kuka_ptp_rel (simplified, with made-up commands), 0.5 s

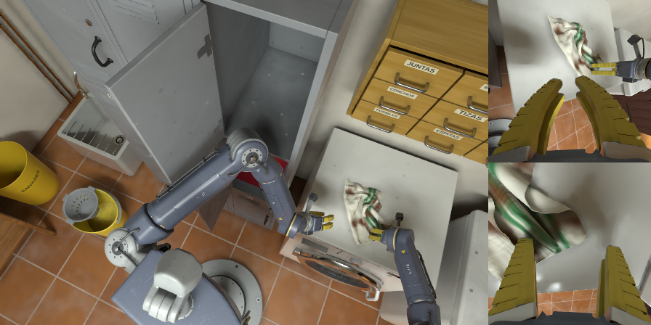R joints 85 54 -110 86 -126 66 8, 669 -463 868, 27 -10 -96, 22 -96 17, 110. L joints 113 -14 -136 109 44 -55 -162, 549 -199 983, 60 -42 -68, 11 -80 59, 22. Camera 131 -128 2229, 31 25 -92, 60 -80 -1

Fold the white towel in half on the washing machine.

R: PTP_REL {A1 0.10, A2 -0.25, A3 -0.09, A4 2.27, A5 -1.71, A6 0.96, A7 2.49}
R: GRIP(109.8)
L: GRIP(20.5)
